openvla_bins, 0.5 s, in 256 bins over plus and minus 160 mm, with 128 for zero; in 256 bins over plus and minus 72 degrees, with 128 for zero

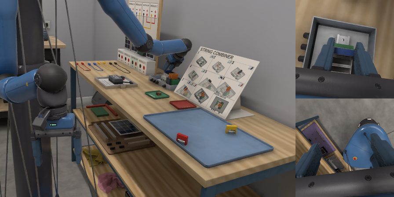R -242 165 767, 1 97 25, -99 4 -10, 94. L 127 -188 1772, -39 52 76, 85 -10 51, 39. Base. Camera 472, 8 -94 -32

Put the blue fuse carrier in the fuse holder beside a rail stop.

128 128 128 128 128 128 255 128 128 128 128 128 128 146 128 128 128
